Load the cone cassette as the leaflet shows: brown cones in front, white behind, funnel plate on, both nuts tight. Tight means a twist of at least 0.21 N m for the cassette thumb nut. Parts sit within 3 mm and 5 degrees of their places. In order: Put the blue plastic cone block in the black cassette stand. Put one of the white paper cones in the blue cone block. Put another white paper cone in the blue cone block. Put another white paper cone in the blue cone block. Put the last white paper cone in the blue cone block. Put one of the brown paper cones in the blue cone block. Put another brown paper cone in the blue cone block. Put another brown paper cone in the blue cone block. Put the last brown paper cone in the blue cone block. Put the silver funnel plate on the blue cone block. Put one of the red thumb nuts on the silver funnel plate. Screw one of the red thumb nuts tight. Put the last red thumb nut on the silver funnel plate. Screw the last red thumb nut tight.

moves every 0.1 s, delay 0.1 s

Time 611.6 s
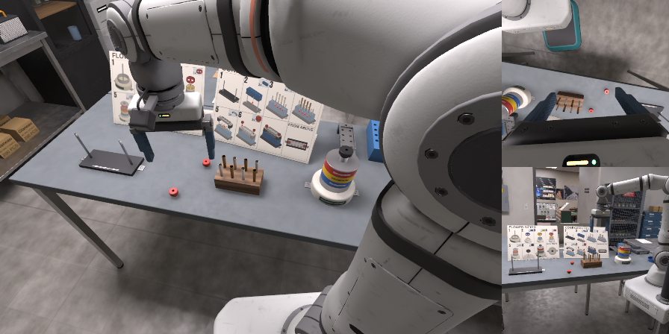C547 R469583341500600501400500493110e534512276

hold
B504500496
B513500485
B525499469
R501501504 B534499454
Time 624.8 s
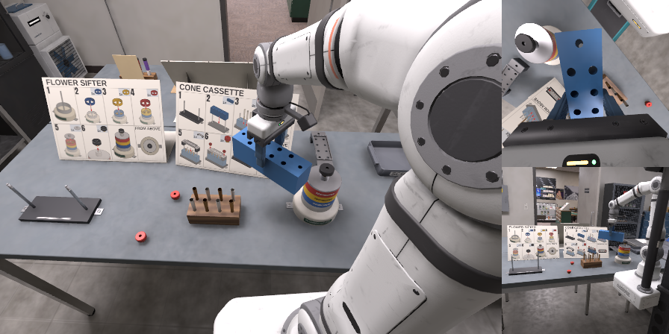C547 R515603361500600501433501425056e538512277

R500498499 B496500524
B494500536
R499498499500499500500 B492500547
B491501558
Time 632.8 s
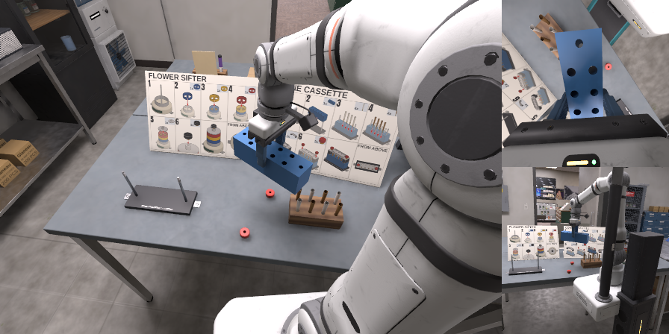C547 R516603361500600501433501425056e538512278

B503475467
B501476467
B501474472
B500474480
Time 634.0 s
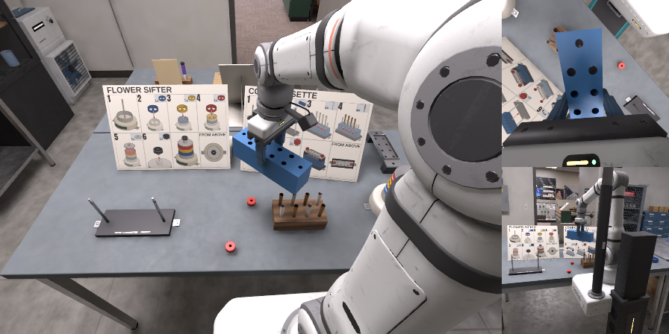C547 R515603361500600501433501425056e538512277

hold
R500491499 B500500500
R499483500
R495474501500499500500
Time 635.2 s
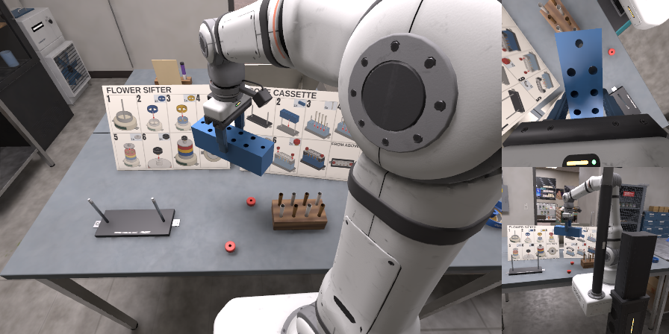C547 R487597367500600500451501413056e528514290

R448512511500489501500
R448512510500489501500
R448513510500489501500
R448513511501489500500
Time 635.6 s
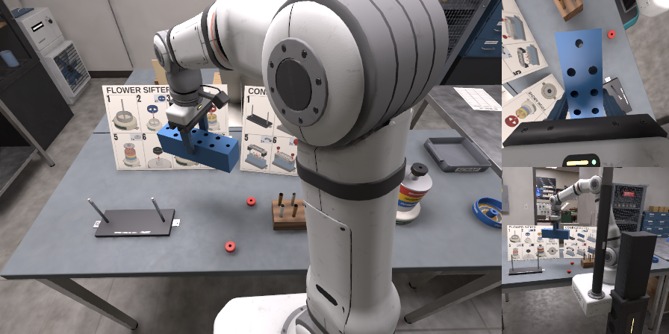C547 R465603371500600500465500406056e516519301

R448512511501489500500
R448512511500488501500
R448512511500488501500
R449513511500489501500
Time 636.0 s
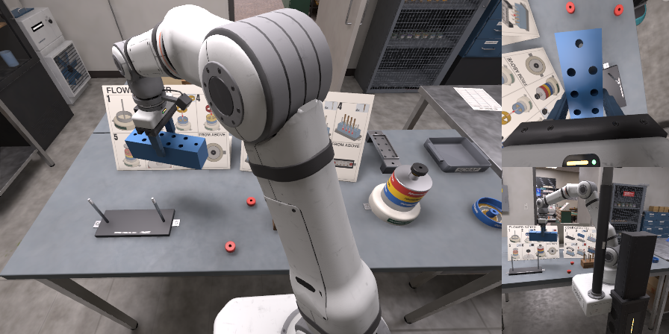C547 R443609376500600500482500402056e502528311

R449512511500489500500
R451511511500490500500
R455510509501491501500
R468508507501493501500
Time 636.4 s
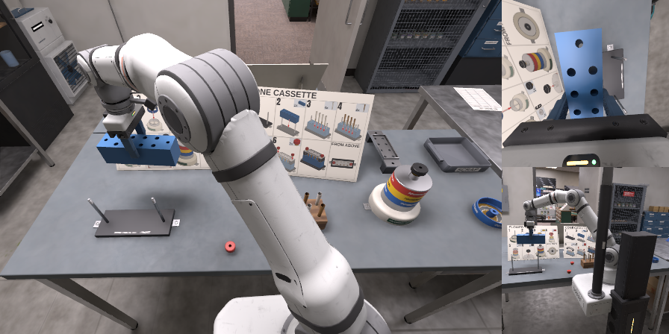C547 R422614380501600500496500400056e487541319

R481503504500495501500
R492500502
hold
hold
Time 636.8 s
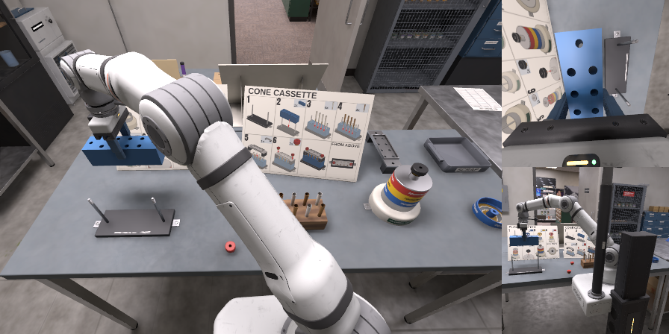C547 R414617382500600500502500400056e483546321

hold
hold
R500497500
R500497497
R501498491
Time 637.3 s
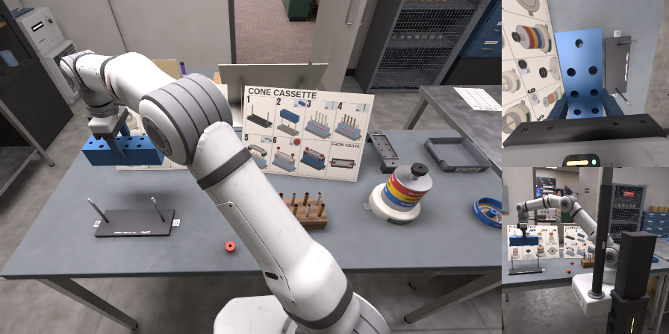C547 R414616382500600500502500400056e483546320

R501498482
R501497471
R502497461
R502497454
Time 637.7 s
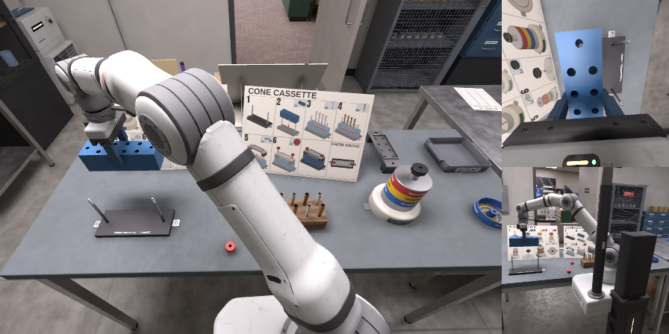C547 R414617373500600501502501400056e486539314

R502497454
R502498458
R502503468
R502509480
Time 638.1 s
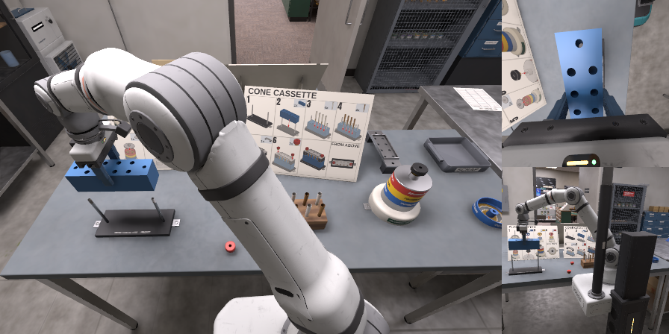C547 R415617355499600501502501400056e489532304

R500512490
R500511497
R501506499
R501501500
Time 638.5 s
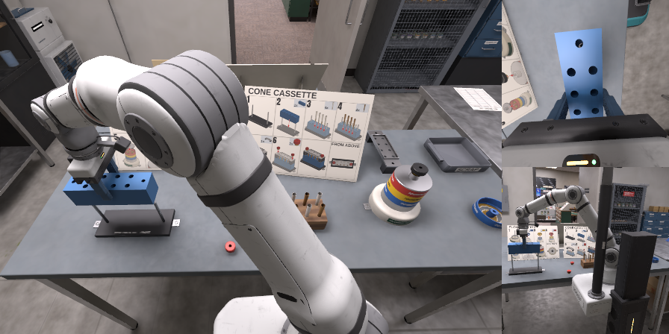C547 R415623351500600500502500400056e489532304

R500498500501500500500
hold
hold
R501498499
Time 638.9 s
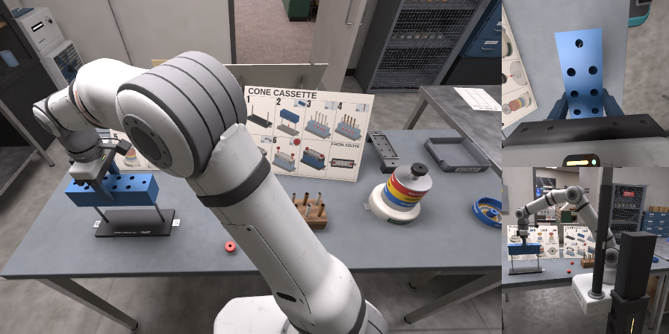C547 R415623351500600501502501400056e488532304

R501500499
R501503499
R500504500
R500503500
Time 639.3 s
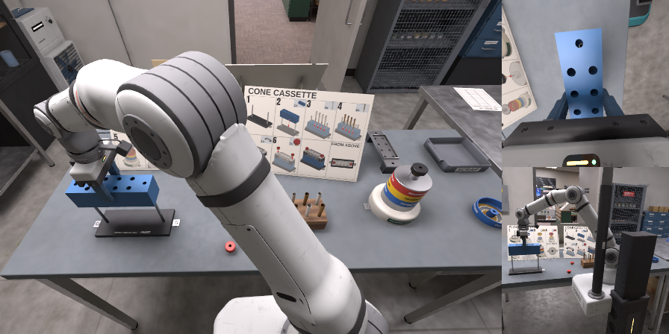C547 R415625351500600501502501400056e488532304

R501502500
R501501499
hold
R500498500
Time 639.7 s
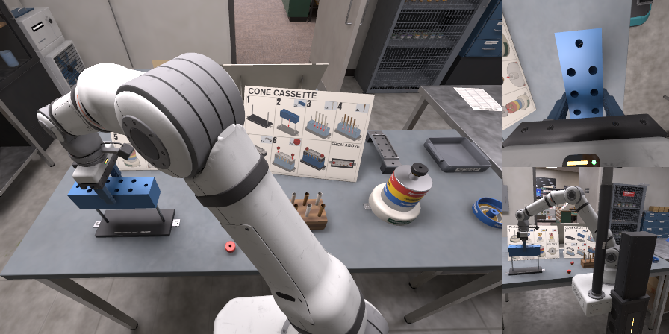C547 R415626351500600501502501400056e488533304

hold
hold
R500505500
R500513499
R501521499
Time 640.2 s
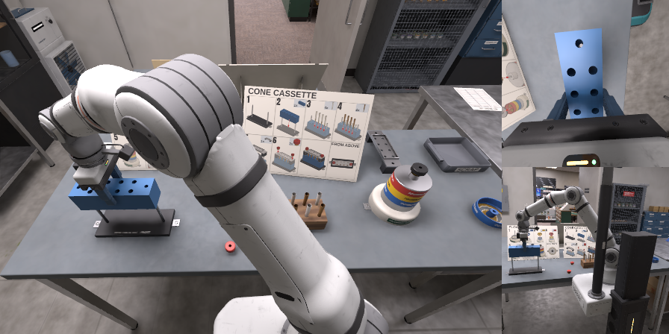C547 R415629351500600501502501400056e487534305

R501526500
R501528500
R500528500
R500528499
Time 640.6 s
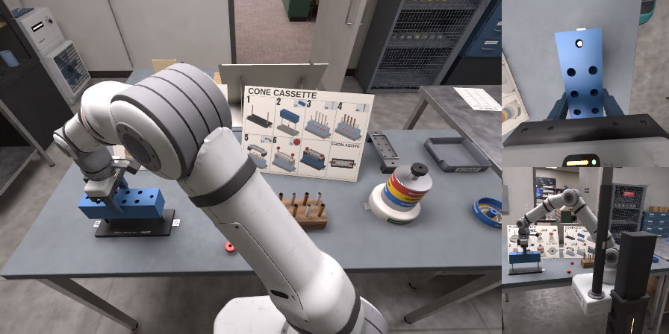C547 R415641351500600501502501400056e483537307

R500527499
R500523500
R501518500
R501512499
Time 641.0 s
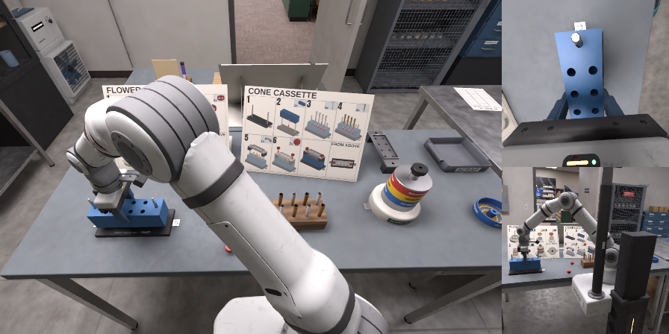C547 R415652351500600501503501400056e480541309

R501506499
hold
R500499500
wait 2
R500501500500500500518
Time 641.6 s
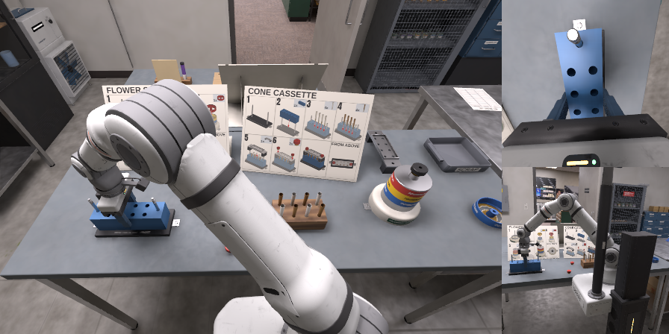C547 R415654351500600501503501400056e479542310

hold
hold
hold
hold
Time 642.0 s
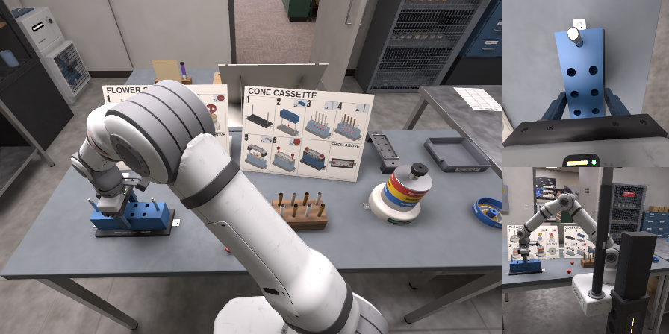C547 R415655351500600501503501400074e479543310

hold
R501496500
R501489500
R501477500
R501463500
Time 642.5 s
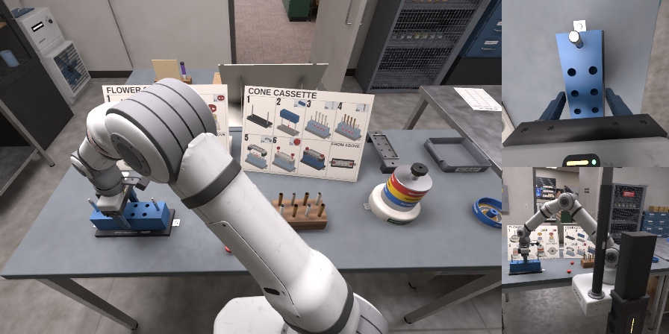C547 R415652351500600501503501400074e480540309

R506453500500503500500
R516450499500507500500
R528457499500511500460
R539469500500515500460
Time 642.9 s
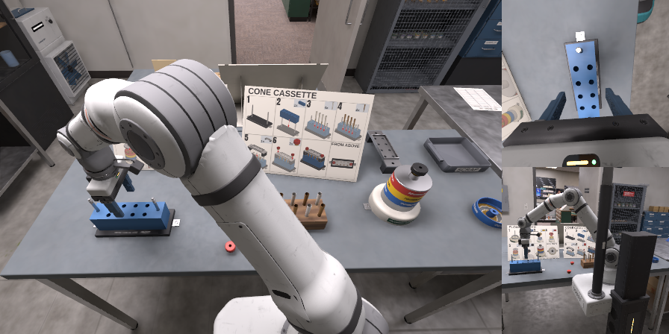C547 R422631351499600501493501400074e491531304

R545481500500518499460
R547491500500519499500
R547497500500520500460
R548500500500520500467
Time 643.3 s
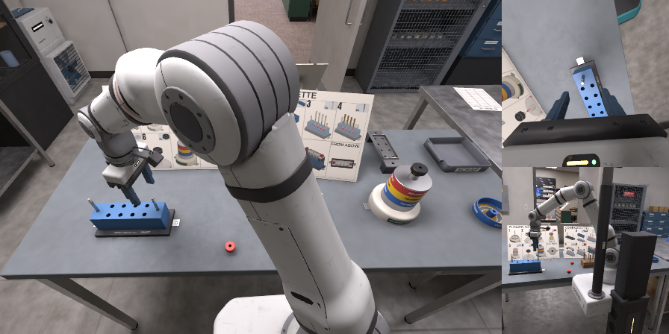C547 R438626351499600501470501405051e504522299

R548500499499519499500
R547500499499519499500
R547500500500519500500
R548499500500519500500
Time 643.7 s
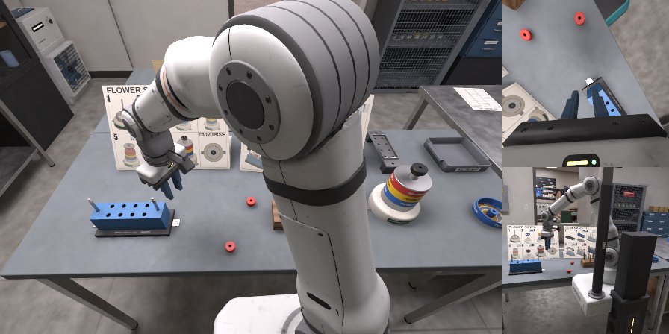C547 R458626351499600501444500417023e516517295

R548499499500519499500
R547500500500519499500
R547500500500519499500
R547500500500519499500
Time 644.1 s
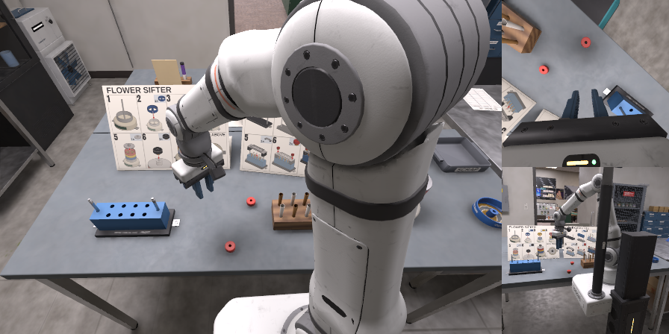C547 R479626351499600501423500436023e526514289

R547499499500519499500
R547499499500519500500
R548500500500519500500
R548500500500519499500
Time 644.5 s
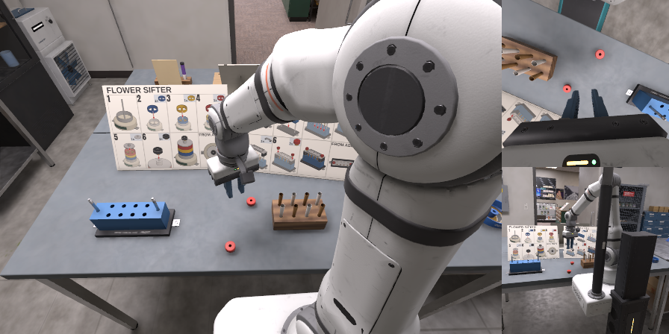C547 R499626351499600501409499460023e534512283

R547500500500519499500
R546501500500519499500
R542509500500517499500
R533520501500514499500
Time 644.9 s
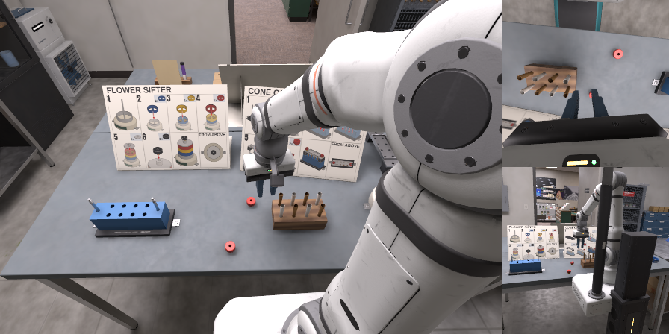C547 R518627351499600501401499487023e538512279

R522525501500509499500
R510522501
R503514500
hold
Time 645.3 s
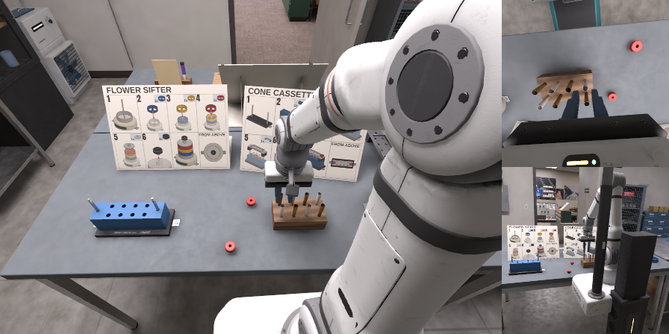C547 R526636351500600501400500497023e537513285

R500502500
R500500500
hold
R500502500
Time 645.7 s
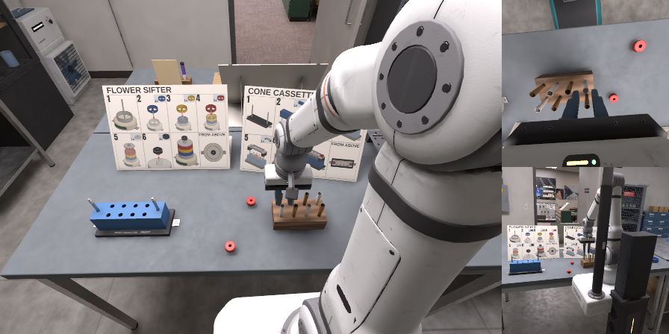C547 R526637351500600501400500497023e537513286

R500506500
R500512501
R499518501
R499519500
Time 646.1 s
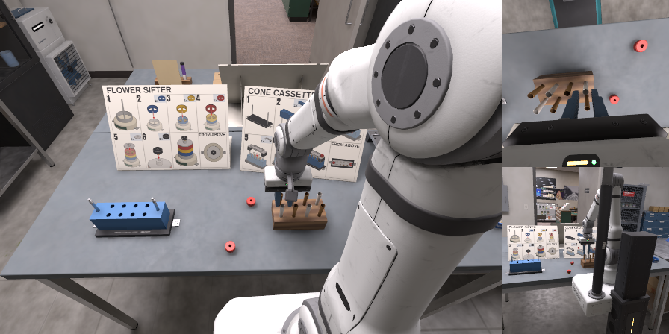C547 R526640351500600501400500497023e536513290

R500514500
R501508500
hold
R500501500
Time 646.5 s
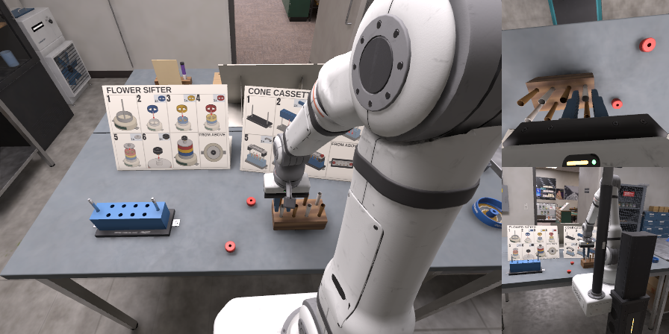C547 R526646351500600501400500497023e536514294

hold
R500500499500501500486
hold
hold
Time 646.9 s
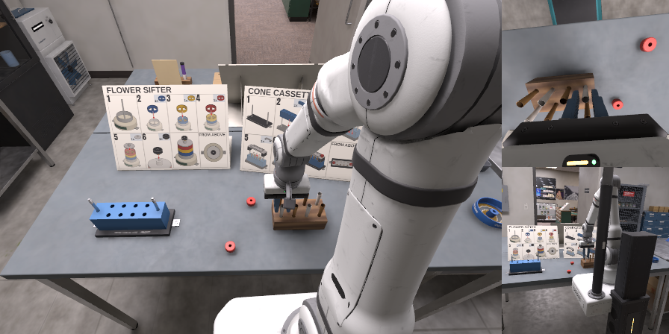C547 R526646351500600501400500498020e536514294

hold
hold
hold
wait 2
R500493500
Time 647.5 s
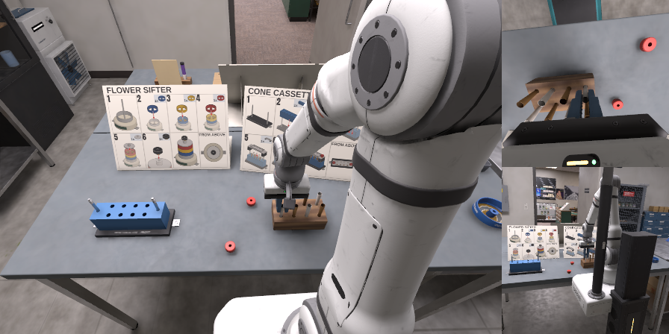C547 R526646351500600501400500498011e536514294

R500484500
R500471500
R499462500
R497463499
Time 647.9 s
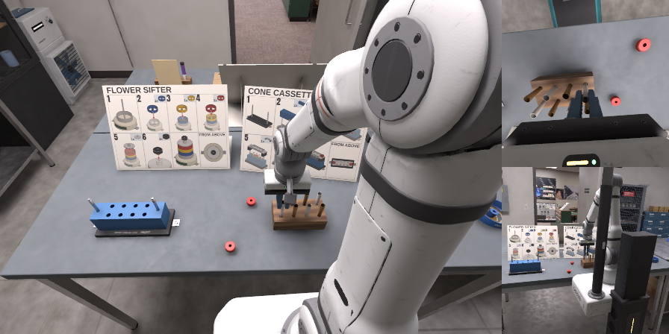C547 R526637351500600501400500498011e537512284

R492471496
R480482492
R468491486
R458496481
